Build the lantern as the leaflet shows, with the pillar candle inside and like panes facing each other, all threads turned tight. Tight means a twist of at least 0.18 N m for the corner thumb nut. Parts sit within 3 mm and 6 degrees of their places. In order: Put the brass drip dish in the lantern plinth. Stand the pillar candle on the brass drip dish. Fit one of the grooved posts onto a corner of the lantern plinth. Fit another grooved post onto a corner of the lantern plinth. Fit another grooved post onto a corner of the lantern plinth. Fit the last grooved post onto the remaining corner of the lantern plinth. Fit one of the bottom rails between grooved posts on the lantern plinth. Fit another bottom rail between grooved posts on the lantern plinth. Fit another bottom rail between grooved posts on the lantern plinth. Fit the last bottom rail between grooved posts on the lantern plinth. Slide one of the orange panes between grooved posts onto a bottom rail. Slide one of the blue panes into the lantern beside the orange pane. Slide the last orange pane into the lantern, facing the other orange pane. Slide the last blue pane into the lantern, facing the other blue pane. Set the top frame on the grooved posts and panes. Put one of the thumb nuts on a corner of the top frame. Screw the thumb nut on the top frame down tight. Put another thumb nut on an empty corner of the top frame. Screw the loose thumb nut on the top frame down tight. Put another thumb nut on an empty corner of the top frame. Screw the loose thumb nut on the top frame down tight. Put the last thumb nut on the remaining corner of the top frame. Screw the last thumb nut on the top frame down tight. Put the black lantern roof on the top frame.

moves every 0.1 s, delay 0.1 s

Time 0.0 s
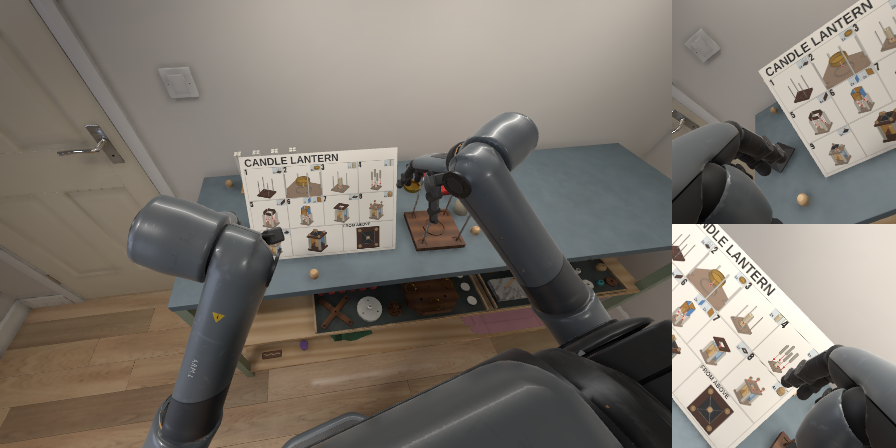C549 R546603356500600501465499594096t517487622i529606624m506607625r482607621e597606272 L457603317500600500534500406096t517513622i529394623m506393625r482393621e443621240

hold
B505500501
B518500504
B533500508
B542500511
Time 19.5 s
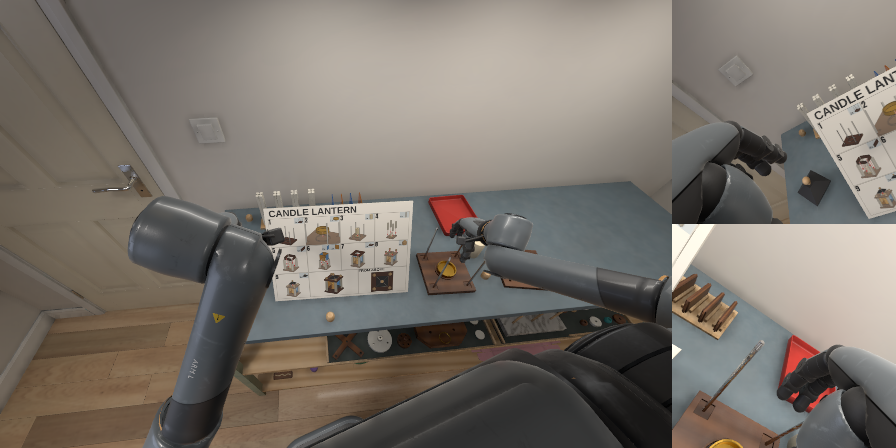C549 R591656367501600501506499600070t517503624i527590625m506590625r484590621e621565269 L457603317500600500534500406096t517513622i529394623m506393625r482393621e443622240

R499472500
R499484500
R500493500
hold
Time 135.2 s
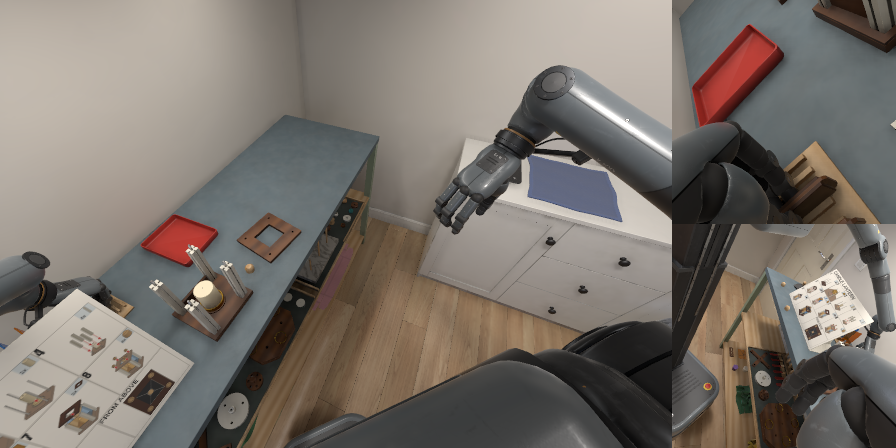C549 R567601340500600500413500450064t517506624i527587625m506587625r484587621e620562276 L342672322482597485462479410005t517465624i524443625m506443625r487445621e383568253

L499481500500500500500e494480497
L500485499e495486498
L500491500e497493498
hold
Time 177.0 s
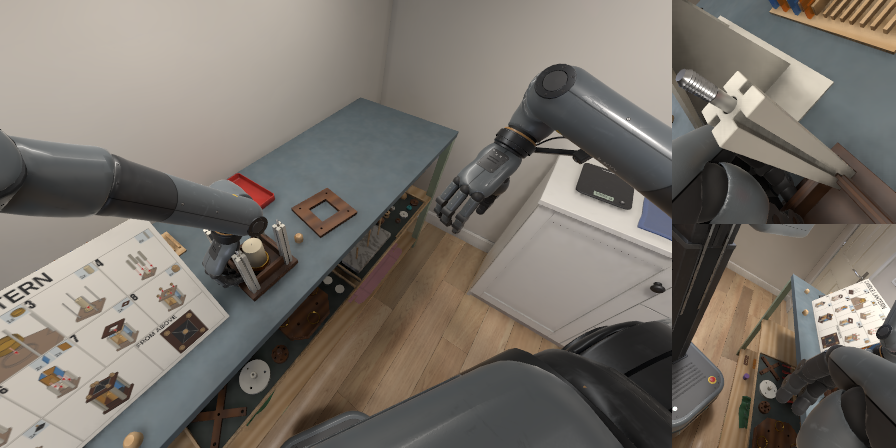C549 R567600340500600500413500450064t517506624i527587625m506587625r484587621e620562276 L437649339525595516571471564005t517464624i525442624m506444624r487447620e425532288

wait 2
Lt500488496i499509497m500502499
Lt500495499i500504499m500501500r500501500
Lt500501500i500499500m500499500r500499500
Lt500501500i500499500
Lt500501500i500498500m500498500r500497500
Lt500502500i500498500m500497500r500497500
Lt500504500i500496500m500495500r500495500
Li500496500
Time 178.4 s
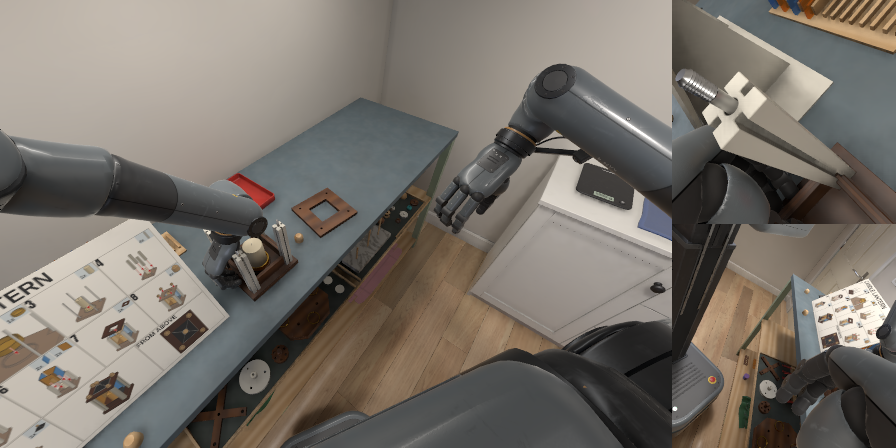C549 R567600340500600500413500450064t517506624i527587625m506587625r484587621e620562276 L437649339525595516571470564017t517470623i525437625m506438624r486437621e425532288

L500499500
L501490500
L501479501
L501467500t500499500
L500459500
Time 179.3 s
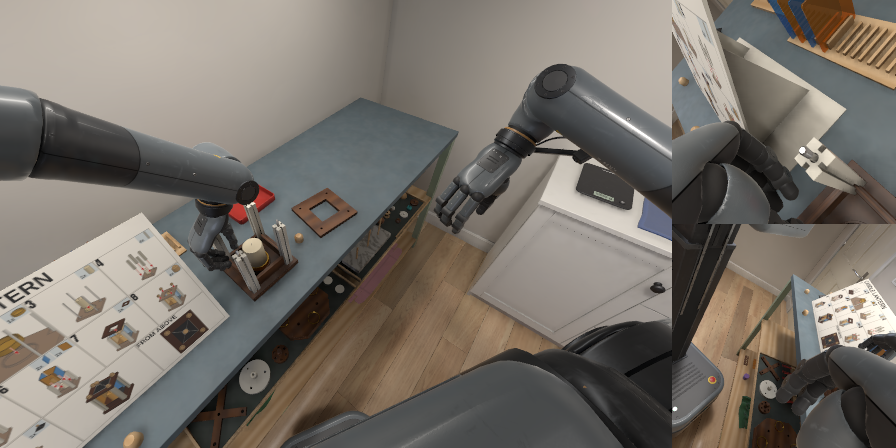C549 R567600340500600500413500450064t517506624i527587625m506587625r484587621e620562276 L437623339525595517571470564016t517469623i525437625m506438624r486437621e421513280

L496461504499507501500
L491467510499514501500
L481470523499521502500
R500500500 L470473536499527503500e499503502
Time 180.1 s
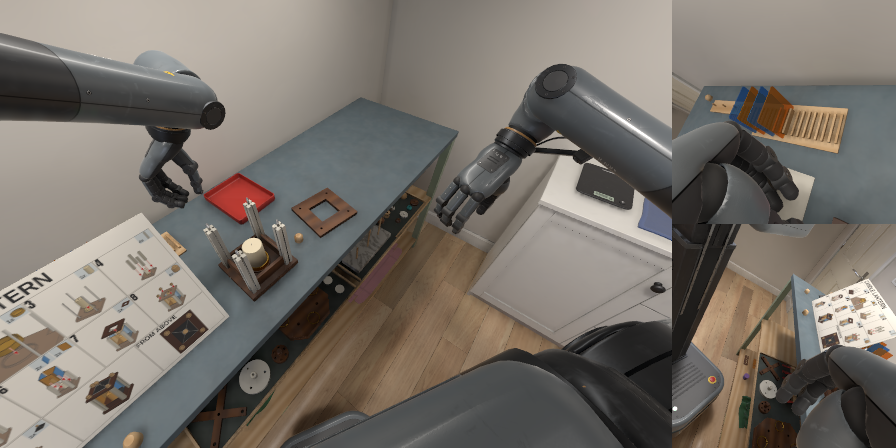C549 R567600340500600500413500450064t517506624i527587625m506587625r484587621e620562276 L420596358525597500595475518016t517469623i525437625m506438624r486437621e418511278

L453477535502531503500e492514503
L454480531502532502500e491514502
L455483525502532502500
L456487520503532503500
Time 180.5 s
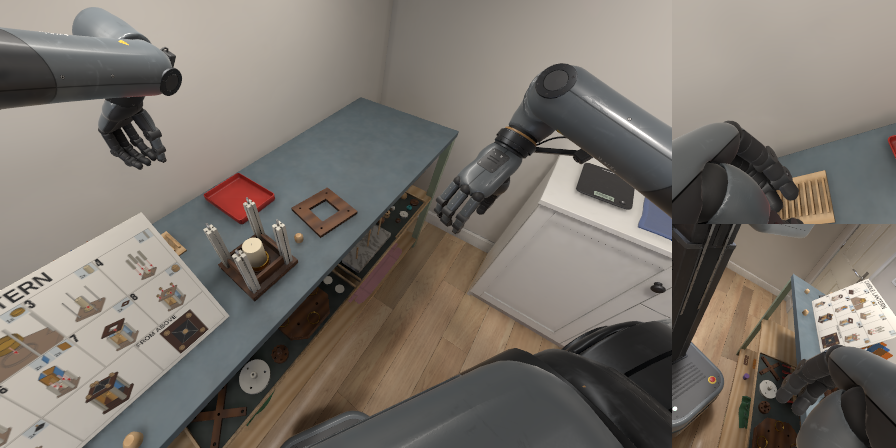C549 R567600340500600500413500450064t517506624i527587625m506587625r484587621e620562276 L400585373519598490594479472016t517469623i525437625m506438624r486437621e415518280

L458491513504532503500
L461495506504532502500
L464500499504533501500
L467505493504533501500e473506483
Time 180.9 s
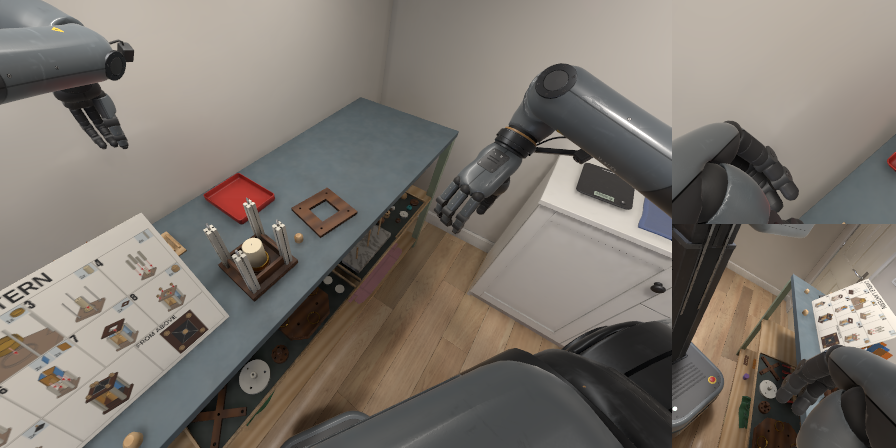C549 R567600340500600500413500450064t517506624i527587625m506587625r484587621e620562276 L379581378508599487565485426016t517469623i525437625m506438624r486437621e405524276

L471510486504533500500e472505478
L475515480504532500500
L477520473504532500500
L481524467504533499500
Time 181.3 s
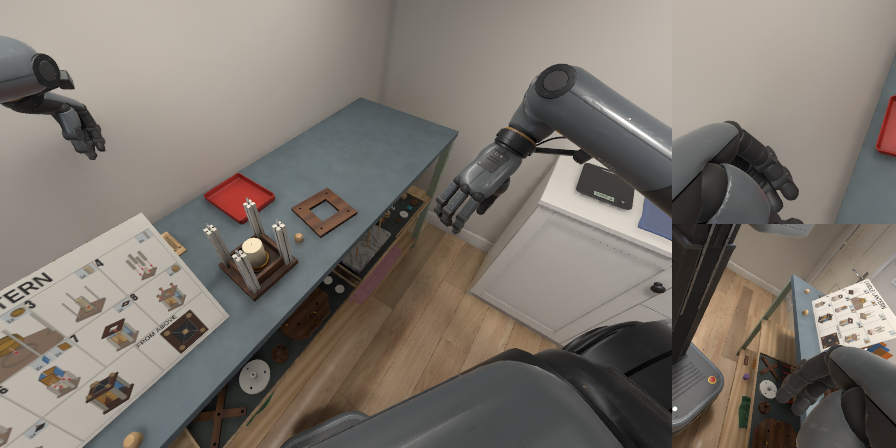C549 R567600340500600500413500450064t517506624i527587625m506587625r484587621e620562276 L368585373501599489528489405016t517469623i525437625m506438624r486437621e395526268

L485530462503532498500
L489537458503532498500
L493543456503532498500e481521473
L497546457503531497500
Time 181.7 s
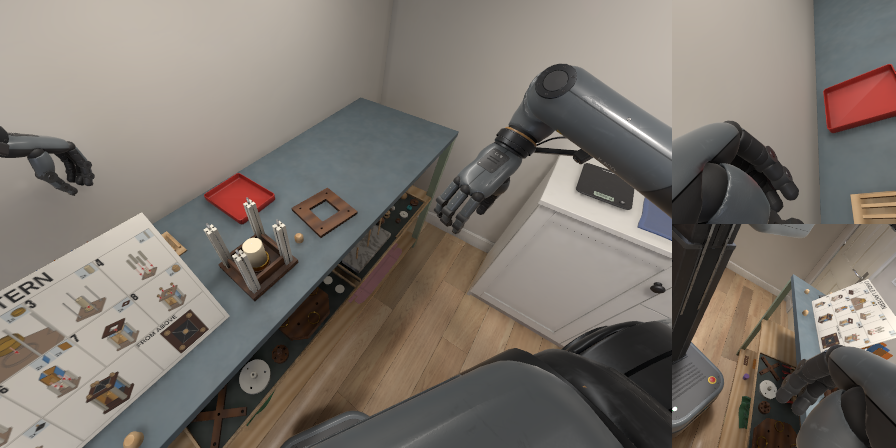C549 R567600340500600500413500450064t517506624i527587625m506587625r484587621e620562276 L360601355498600496473495404016t517469623i525437625m506438624r486437621e381537251

L500545464502528497500
L501543472501524497500
L502535483500518497500
L502524492500512498500
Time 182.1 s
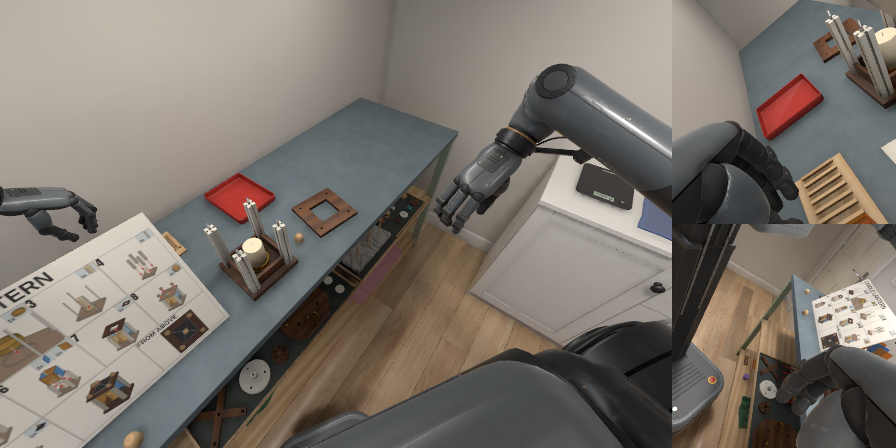C549 R567600340500600500413500450064t517506624i527587625m506587625r484587621e620562276 L360617341499600500441499420016t517469623i525437625m506438624r486437621e379545248

L502512497500506499500
L501504498
hold
hold
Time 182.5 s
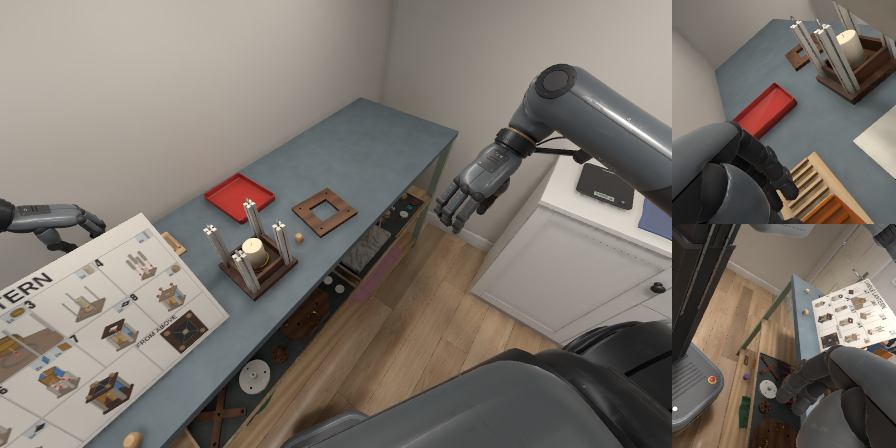C549 R567600340500600500413500450064t517506624i527587625m506587625r484587621e620562276 L360624339501600500432500427016t517469623i525437625m506438624r486437621e379550249

L499509499500500501500
L500518499
L500521499e502508503
L500517499e502506503
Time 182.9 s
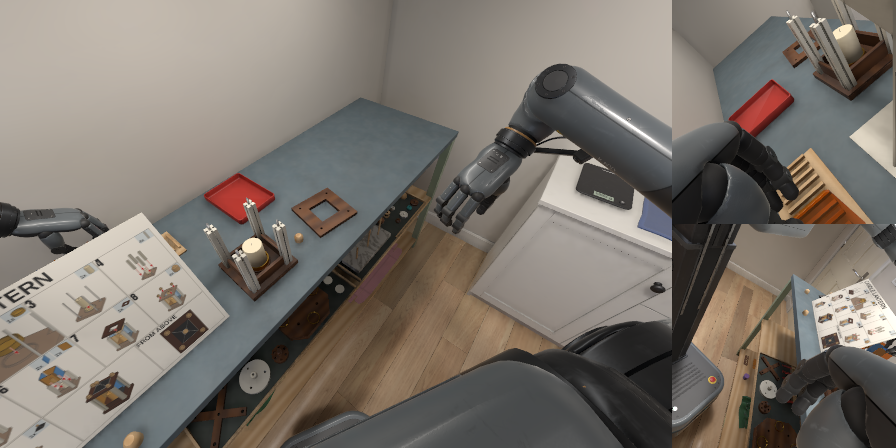C549 R567600340500600500413500450064t517506624i527587625m506587625r484587621e620562276 L360628339500600500432500427016t517469623i525437625m506438624r486437621e379552250

L501509500e502502503
hold
hold
hold
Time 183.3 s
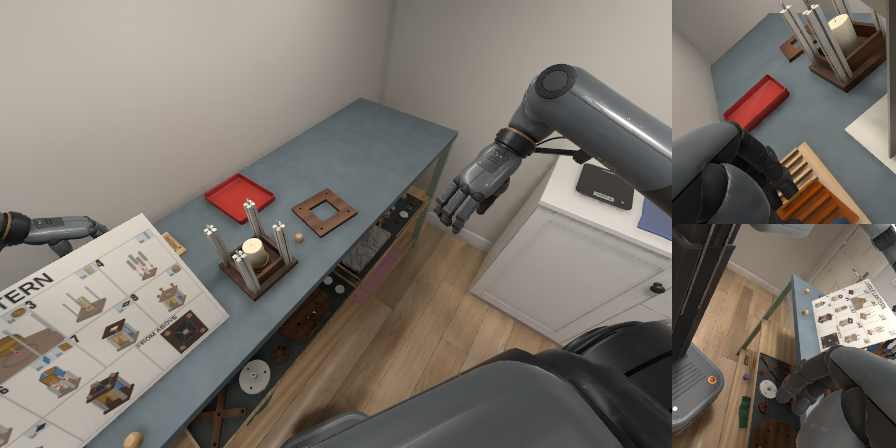C549 R567600340500600500413500450064t517506624i527587625m506587625r484587621e620562276 L360633339500600500432500427016t517469623i525437625m506438624r486437621e380554251

hold
Lt500498500i500503500m500502500r500504500
Lt500496500i500505500m500504500r501506500
Li499505500m500504500
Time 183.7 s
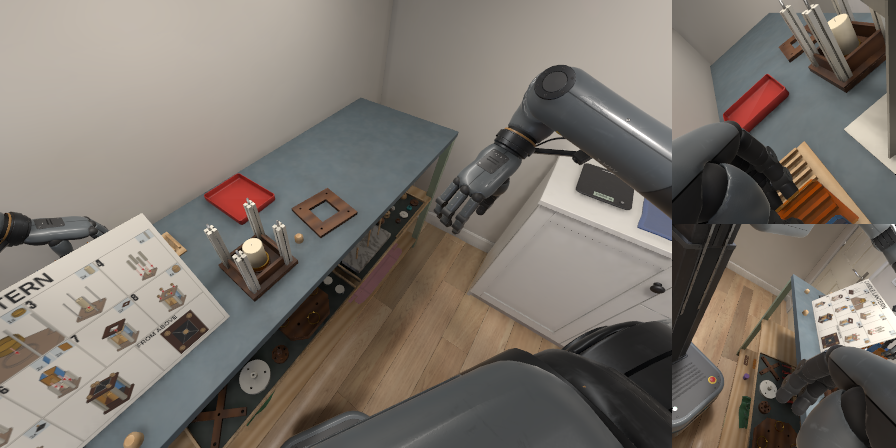C549 R567600340500600500413500450064t517506624i527587625m506587625r484587621e620562276 L360633339500600500432500427012t517468623i525439625m506439624r486440621e380554251

Lt500496500i499506500m500505500r501506500
Lt500497500i499506500m500505500r501506500
Lt500497500i499506500m500505500r500506500
Lt499497500m500505500
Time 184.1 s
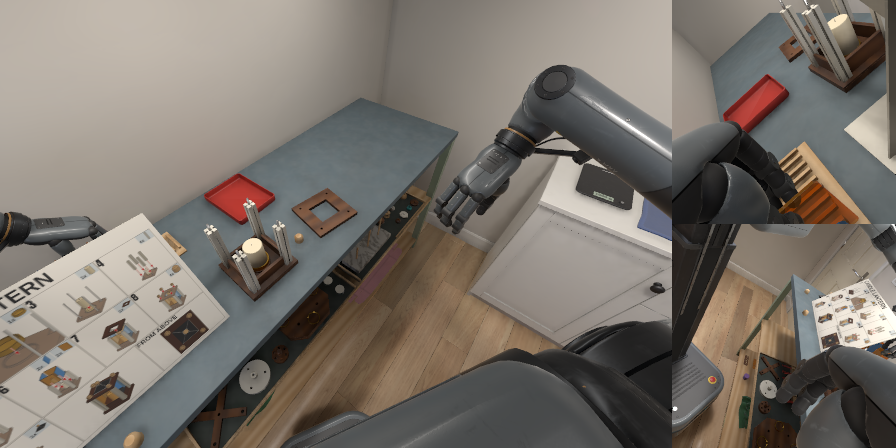C549 R567600340500600500413500450064t517506624i527587625m506587625r484587621e620562276 L360633339500600500432500427002t517464623i524445625m506445624r487447622e380554251

Lt500496499i500504499m500501500r500504499
Lt502484494i499510495m500503498
Lt504473488i499516492m500505496
Lt504470486i499518491m500507496r500505498
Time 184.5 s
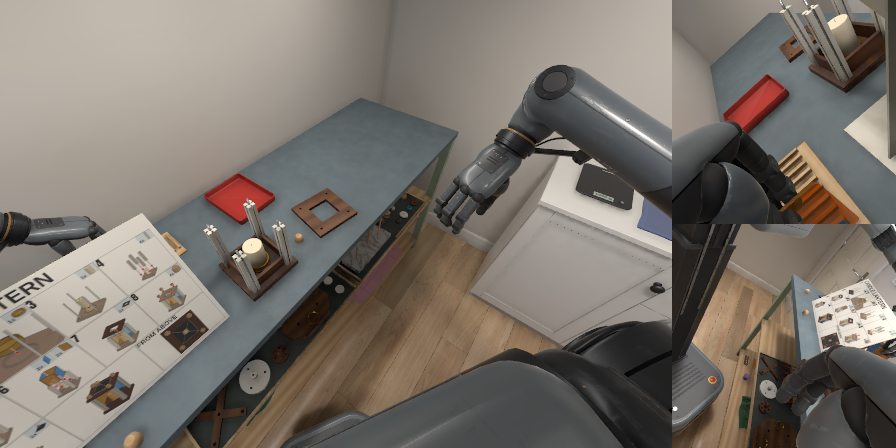C549 R567600340500600500413500450064t517506624i527587625m506587625r484587621e620562276 L360633339500600500432500427000t517462623i524447625m506447624r487449621e380554251

Lt504471486i498519491
Lm500507497
hold
Lr500505498
L499498500
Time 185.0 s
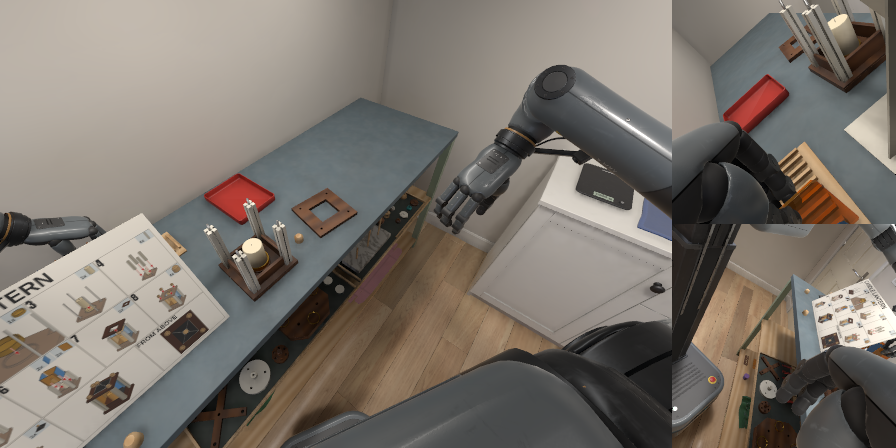C549 R567600340500600500413500450064t517506624i527587625m506587625r484587621e620562276 L360633339500600500432500427000t517461623i524447625m506448624r487450621e380554251

L499489500
L501477500500498500500
L508463502500492501500
L517454505501485500500
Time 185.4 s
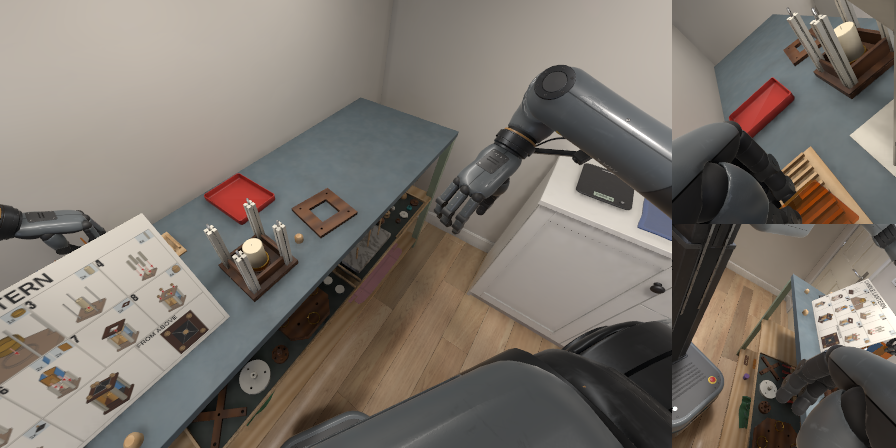C549 R567600340500600500413500450064t517506624i527587625m506587625r484587621e620562275 L362624339500600500436499423000t517461623i524447625m506448624r487450621e378548247

L525449508501481500500e495462476
L530449510501480500500
L533450513501479500500
L535453516501477500500
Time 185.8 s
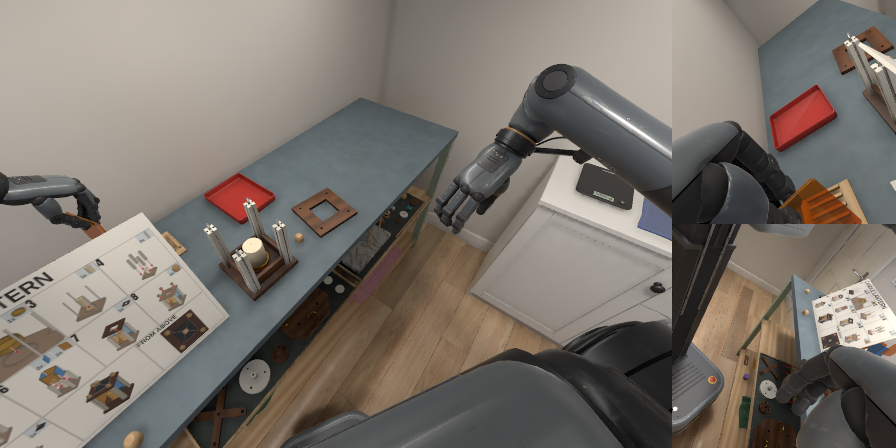C549 R567600340500600500413500450064t517506624i527587625m506587625r484587621e620562276 L374601344499600501462501408000t517461623i524447625m506448624r487450621e377532238

L539457518501475499500
L542461519501473499500
L545470520502472500500e510480512
L548478520502472500500e513481520
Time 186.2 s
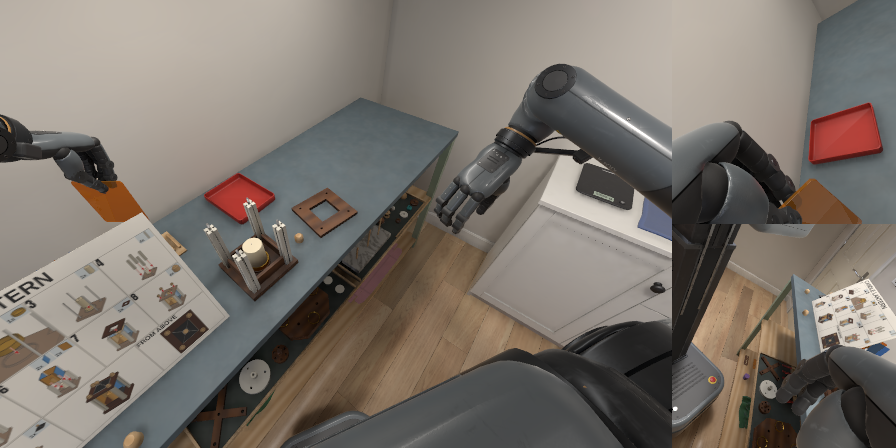C549 R567600340500600500413500450064t517506624i527587625m506587625r484587621e620562276 L392585352499600503500503400000t517461623i524447625m506448624r487450621e381522239

L553488518502472500500
L557496516502472500500
L559504513502474500500
L559509510502476500500e528495544
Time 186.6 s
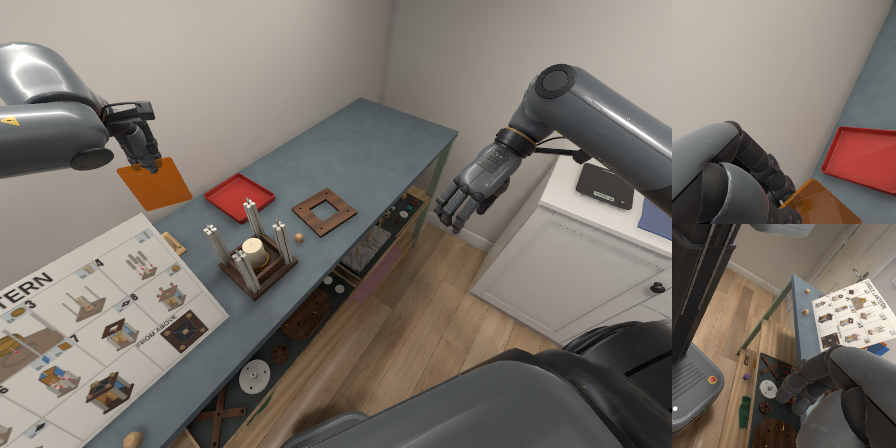C549 R567600340500600500413500450064t517506624i527587625m506587625r484587621e620562276 L417582359498600504540504409000t517461623i524447625m506448624r487450621e389518254

L553511507502478500500e531496541
L544511504501481500500e530499535
L531508501501485500500
L517505500501489500500
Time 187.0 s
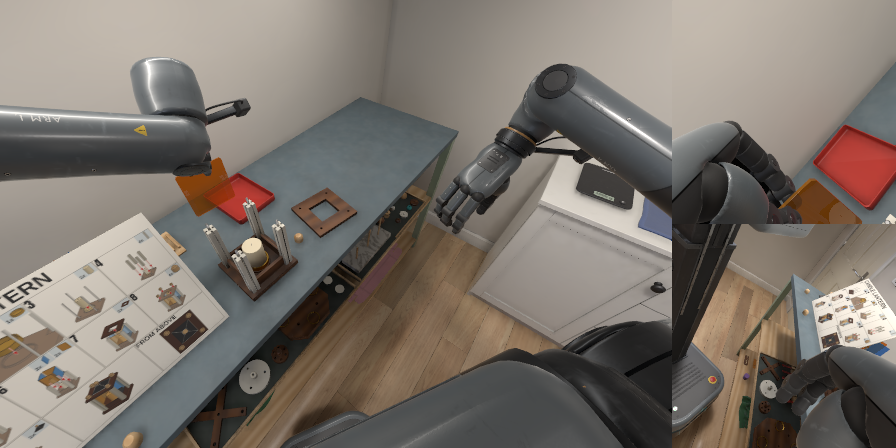C549 R567600340500600500413500450064t517506624i527587625m506587625r484587621e619562276 L436587361496600505565506424000t517461623i524447625m506448624r487450621e401517269

L507502499500494500500
L501501499
Li498520491m500506497r500505497
hold
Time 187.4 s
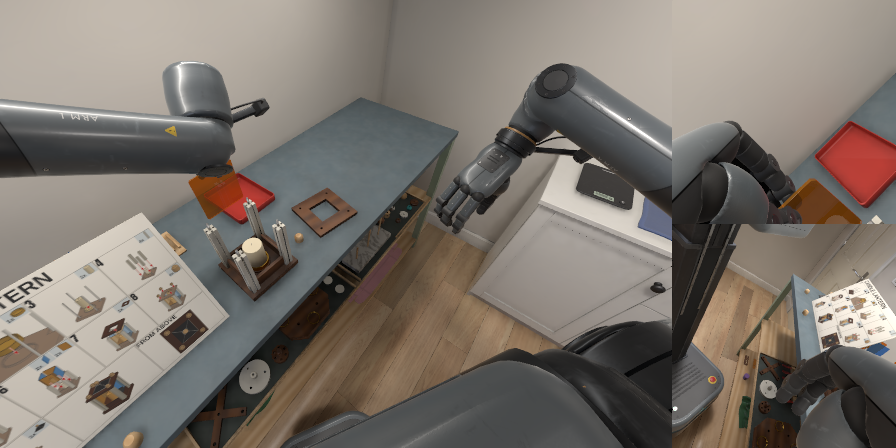C549 R567600340500600500413500450064t517506624i527587625m506587625r484587621e620562276 L438588361496600504569506428000t517461623i524447625m506448624r487451621e403517271

hold
L501507499500501500500
L502516497500502500500
L502517497500502500500
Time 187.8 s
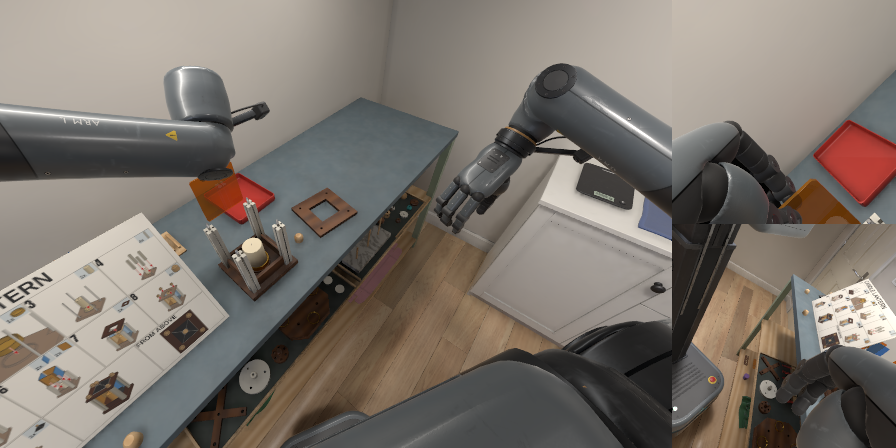C549 R567600340500600500413500450064t517506624i527587625m506587625r484587621e620562276 L438591361496600504568506427000t517461623i524447625m506448624r487451620e403519271

L501513499
L500508500
hold
hold
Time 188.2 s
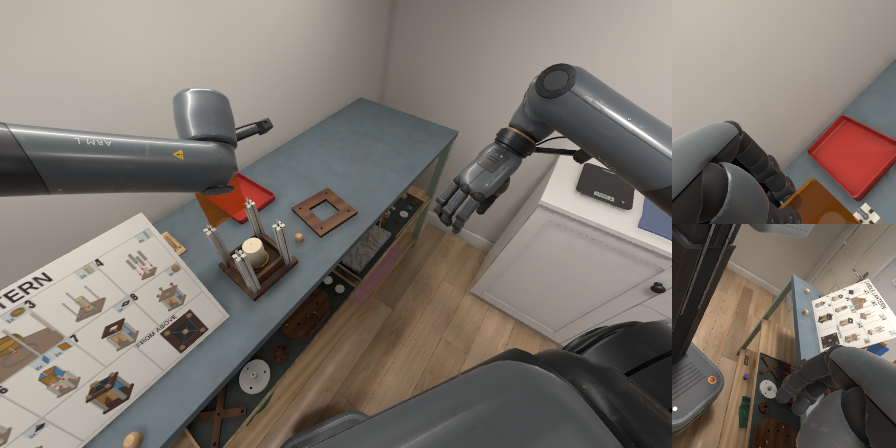C549 R567600340500600500413500450064t517506624i527587625m506587625r484587621e620562276 L438595360496600504567506426000t517461623i524447625m506448624r487451620e402520272

hold
L500507500
L501516500e502505504
L501521501499500499500e502507505
L500523501t505472486i498520490m500505497r500504498e501510506
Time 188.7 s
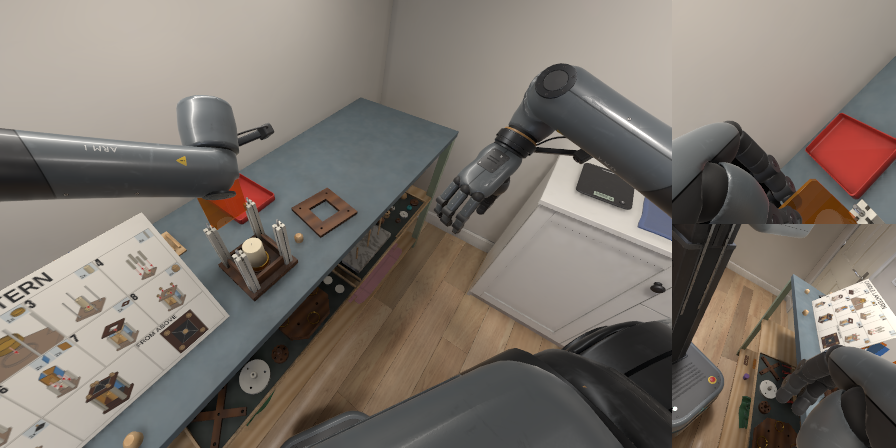C549 R567600340500600500413500450064t517506624i527587625m506587625r484587621e620562276 L439599361496600504567506426000t517461623i524447625m506448624r487451620e403522274

L500527500e501513507
L500531500e502515507
L500533500e502517507
L501531500e502517507
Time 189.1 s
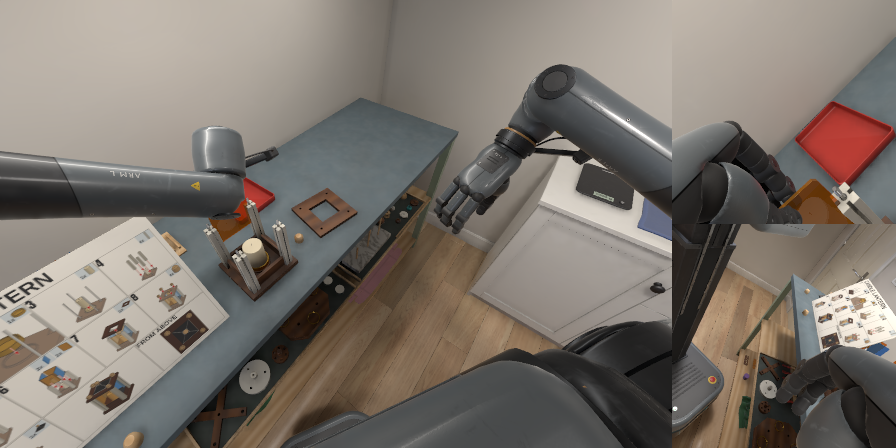C549 R567600340500600500413500450064t517506624i527587625m506587625r484587621e620562276 L439610361496600503567505426000t517461623i524447625m506448623r487451620e404527276

L501525500e501514505
L501518500e501509503
L501509500
hold
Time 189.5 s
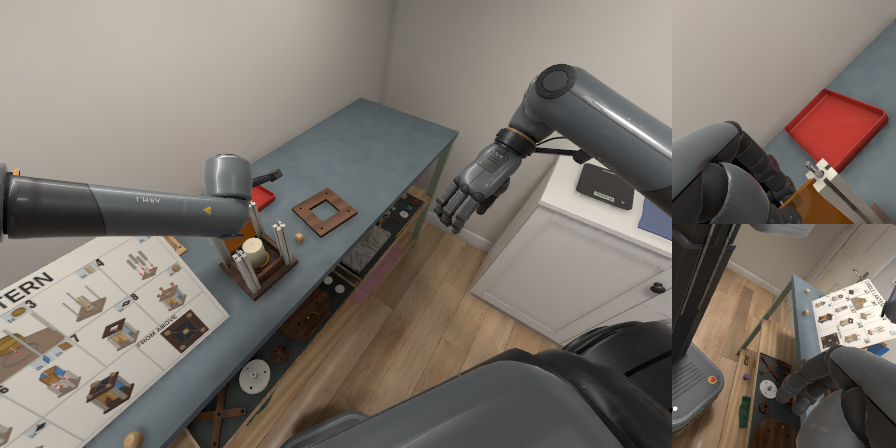C549 R567600340500600500413500450064t517506624i527587625m506587625r484587621e620562276 L439622361496600504567505426000t517461623i524447625m506448623r487451621e405534279

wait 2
L501500500t503479491i499516493m500504498r500503499
Lt501493497i500505498m500501499r500501500
Lt500501500i500499500m500499500r500499500
Lt500501500i500499500m500499500r500499500
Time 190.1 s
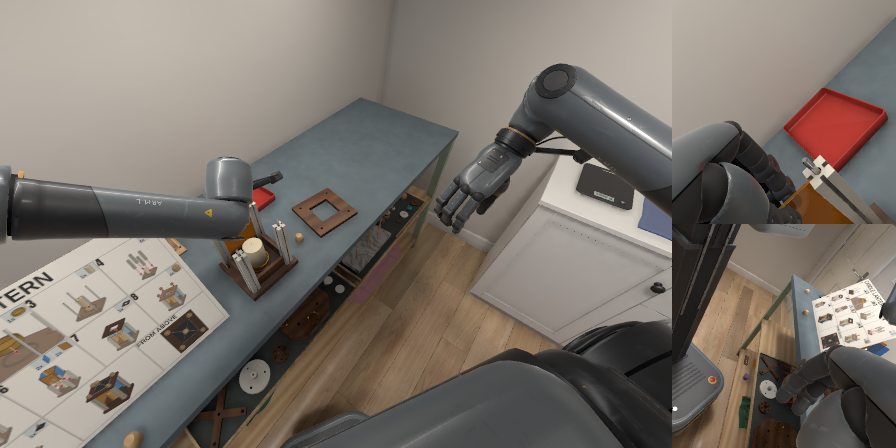C549 R567600340500600500413500450064t517506624i527587625m506587625r484587621e620562276 L439622361496600504567505426000t517461623i524446625m506448624r487450621e405534279

Lt500501500i500498500m500498500r500498500
Lt500502500i500498500m500498500r500497500
Lt500506500i501493499m500493500r499493500
L500500500t500507501i501491499m500492501r499489500
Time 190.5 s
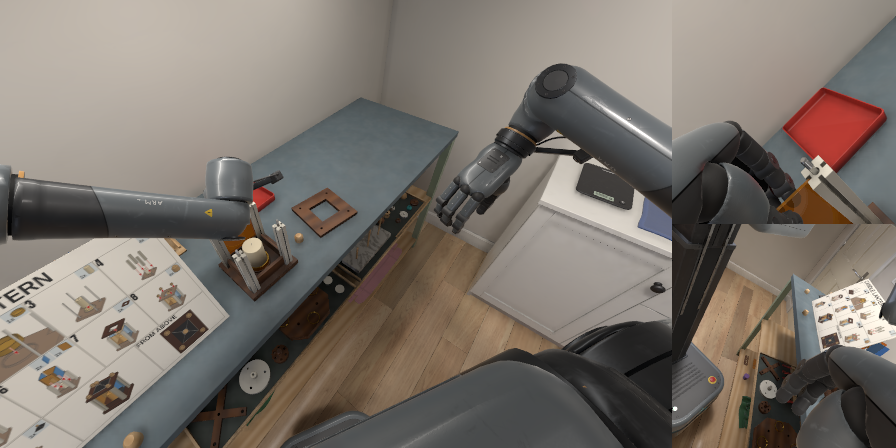C549 R567600340500600500413500450064t517506624i527587625m506587625r484587621e620562276 L439622361496600504567505426003t517464623i524443625m506445624r487447621e405534279

Lt500504501i501493500
Li500497500
L499498499i500501500
L499487500
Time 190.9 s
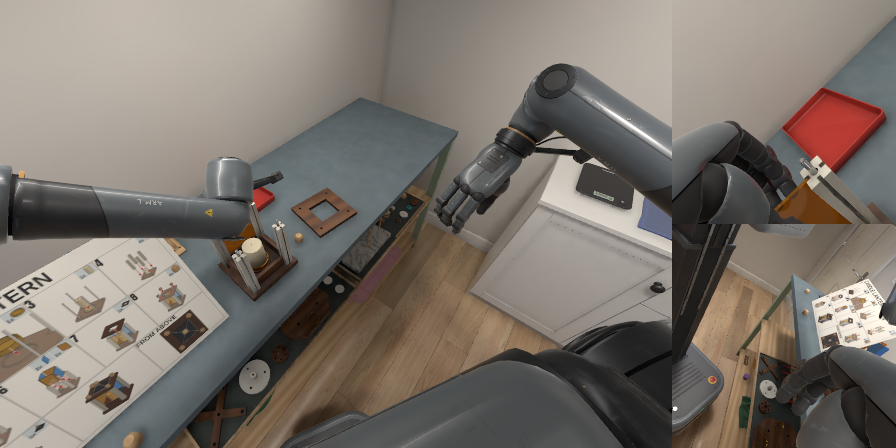C549 R567600340500600500413500450064t517506624i527587625m506587625r484587621e620562276 L439622361496600503567505426016t517469624i525436625m506438625r486437621e405533279

L498474500500501500500t500501500
L494463499500505500500e491478486
L488456497500510500500e485474478
L474451495499515500500e475475466
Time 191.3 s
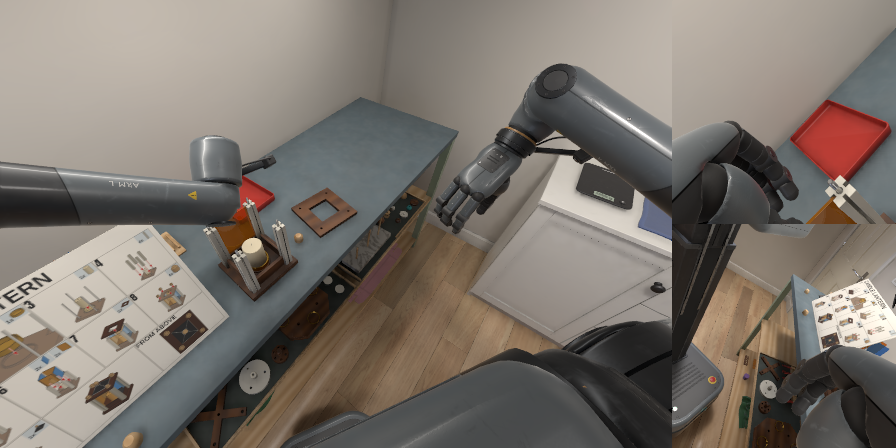C549 R567600340500600500413500450064t517506624i527587625m506587625r484587621e620562276 L436607360497600504561505421016t517470624i525437625m506438625r486437621e400525272

L461451492499520500500e470478455
L454454489499523500500e470482448
L451458486498524499500e473488447
L448464483498526499500e477494449
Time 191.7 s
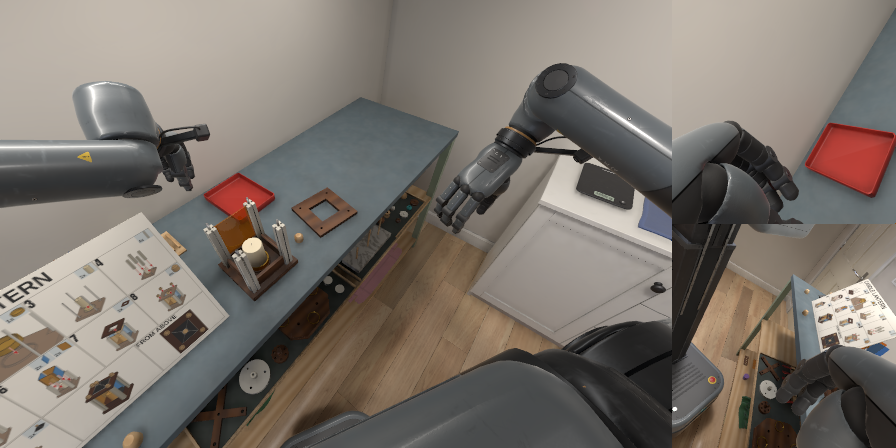C549 R567600340500600500413500450064t517506624i527587625m506587625r484587621e620562276 L418587356499600503532504405016t517470624i525437625m506438625r486437621e388517251

L446473481498528500500e482498453
L446488479498527500500e486505462
L447501479498526500500e489509472
L448515479498525500500e491513482
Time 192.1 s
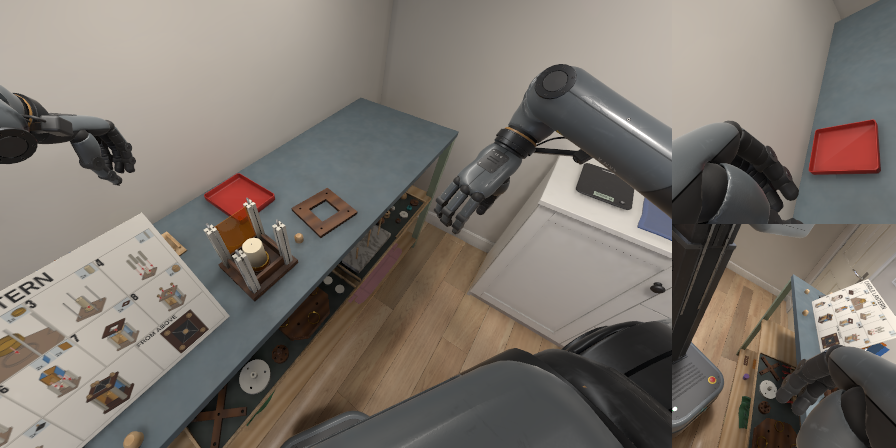C549 R567600340500600500413500450064t517506624i527587625m506587625r484587621e620562276 L394580347501600502492502400016t517470624i525437625m506438625r486437621e381519234

L449527480499525500500e492517491
L452539481499523500500
L456545483499520500500
L460549485499518500500
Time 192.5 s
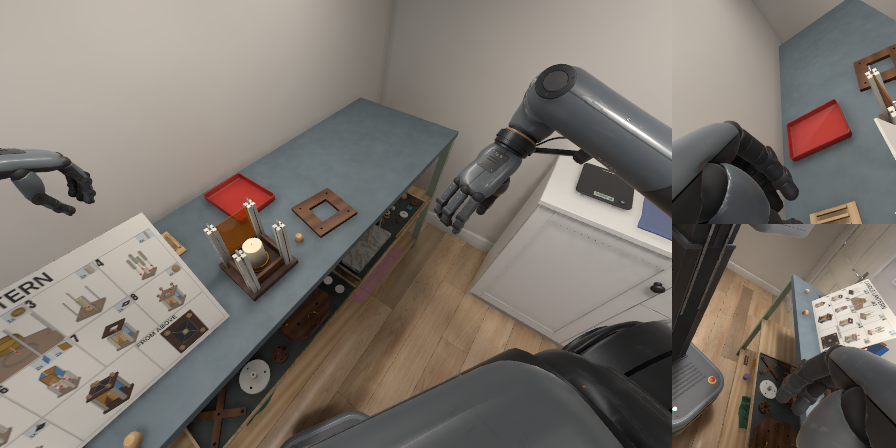C549 R567600340500600500413500450064t517506624i527587625m506587625r484587621e620562276 L373596338501600501460502409016t517470624i525437625m506438625r486437621e377528233

L463551487499517500500
L467549489499516501500e500528521
L473544491500514501500e502526522
L482534494500511500500
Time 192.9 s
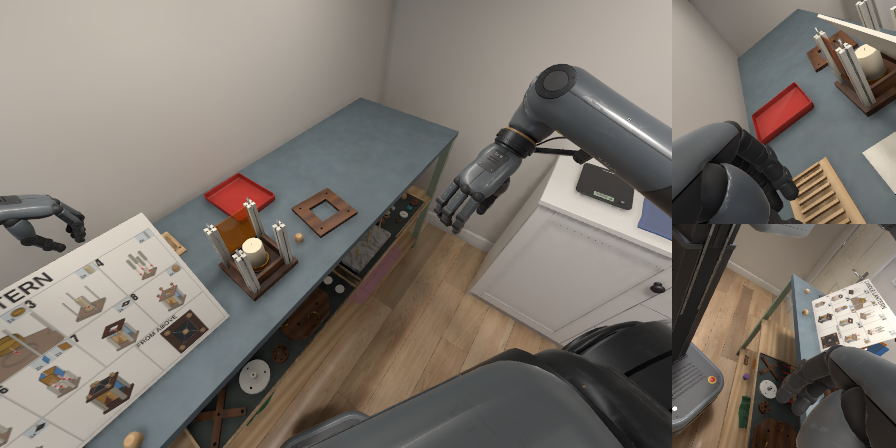C549 R567600340500600500413500450064t517506624i527587625m506587625r484587621e620562276 L358617333501600500439501421016t517470624i525437625m506438625r486437621e377540241

L489525496500509500500
L495514498500506501500
hold
hold
